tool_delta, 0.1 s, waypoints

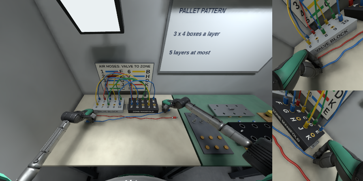R 226 601 452, -2 100 -2, -31 2 95, 1, tips 15 36 126, 24 50 126, 7 52 126, -10 40 59, -21 40 53. L -318 601 367, 3 100 0, 5 0 -100, 0, tips 15 -35 126, 25 -49 125, 7 -52 126, -10 -40 59, -21 -39 53. Base. Head 0 40. Camera 617, 0 65 76, 100 0 0

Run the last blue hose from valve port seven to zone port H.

R501500479501500500499t501518494i498494497m499493496r500501498l500500499 L500496480499500500499t501482494i497507497m499507496r500499498l500499498 B500500500 E502501
